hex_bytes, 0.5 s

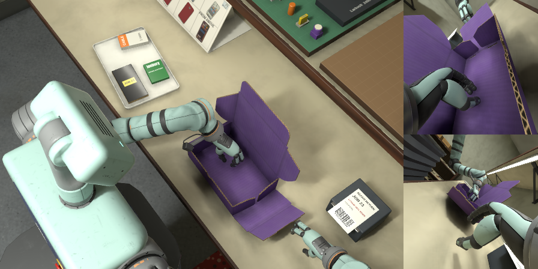R 256 1267 453, -21 91 35, -48 -41 78, 44, tips 13 11 105, 18 67 105, 4 68 105. L 78 1298 705, 3 100 -1, -93 3 38, 14, tips 11 -26 104, 18 -53 105, 4 -53 105. Base. Camera 1312, 0 85 52, 100 0 0

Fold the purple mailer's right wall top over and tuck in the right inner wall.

7EF8208028008008007338008008008008008008008008007FB800804800800800FFF8057B97ED8018377F48008237F8800800800
